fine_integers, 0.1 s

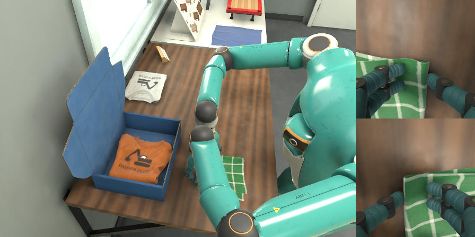R 401 -24 18, -8 1 -100, -99 9 8, 28, tips 0 -23 145, 12 22 146, -12 22 147. L 413 80 18, -8 0 -100, 99 -10 -8, 26, tips 0 22 145, 12 -22 146, -12 -22 146. Base. Camera 465 564 825, 5 -69 -72, -100 -8 1
40091,-2442,1823,20834,-22778,-907,2784,0,-2311,14508,1152,2191,14649,-1151,2174,14666,41252,7959,1757,-22951,-20660,888,2643,0,2170,14454,1152,-2188,14613,-1151,-2177,14624,0,0,0

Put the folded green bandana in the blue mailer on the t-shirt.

40293,-2529,1620,20698,-22630,-1118,0,0,163,13453,1151,206,13937,-1151,132,13954,41456,7876,1557,-22844,-20569,1035,0,0,-246,13403,1152,-209,13910,-1152,-197,13921,-7,1,-2
